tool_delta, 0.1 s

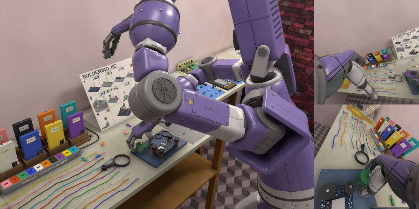R -49 850 1027, 1 100 0, -97 1 -26, 60, tips 15 9 125, 24 84 125, 6 84 125, -10 41 65. L -79 336 834, 0 100 0, 94 0 -34, 96, tips 15 12 123, 21 -106 124, 4 -106 125, -13 -107 122. Base. Camera 877, 1 52 85, 100 -3 0

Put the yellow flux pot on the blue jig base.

R500500494500500501494t500505500i500495500m500495500r500500501 L500500500
